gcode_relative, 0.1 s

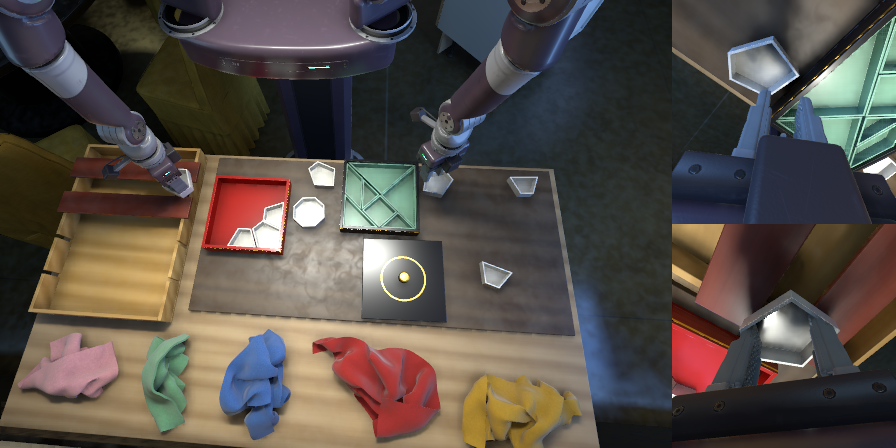R 303 -288 889, 0 0 -100, -71 -71 0, 48. L 248 336 898, 0 -2 -100, 53 -85 1, 27. Base. Camera 663 157 1645, -34 -5 -94, -7 100 -3

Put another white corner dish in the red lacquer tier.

T1 G91 G1 X0.0 Y0.0 Z0.0 A0.0 B0.0 C0.0 S54.3
T2 G91 G1 X-2.9 Y9.0 Z-3.4 A-0.1 B-0.2 C0.4 S27.0
